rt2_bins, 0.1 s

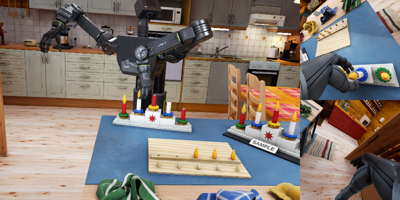R 494 -283 336, 0 0 -100, 100 0 0, 81, tips 13 -10 103, 18 89 104, 3 90 105, -11 90 102, -24 88 86. L 383 168 158, -22 -31 -92, -55 -75 38, 29, tips 12 -18 105, 20 -60 105, 5 -60 105, -8 -33 56, -17 -33 50. Base. Camera 1519 724 480, -88 -39 -26, -42 91 7

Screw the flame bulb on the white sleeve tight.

0 128 128 128 128 128 128 0 128 128 128 128 128 128 128 128 128 128 128 128 128 128 128 129 128 128 128 128 133 163 128 128 128 128 128 128 128 128 128 128 128 128 128 128 128 128 128 128
